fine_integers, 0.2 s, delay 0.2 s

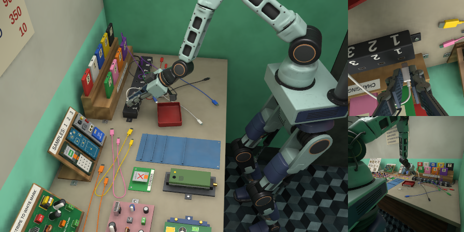R 649 -143 85, 71 -22 -66, 29 96 0, 15. Base. Camera 667 921 1044, -13 -69 -71, -98 18 0
64881,-14301,8535,3402,22775,-1593,1479,0,0,0

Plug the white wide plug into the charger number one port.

64938,-14712,7398,3281,22528,-1548,0,-13,-3,-1
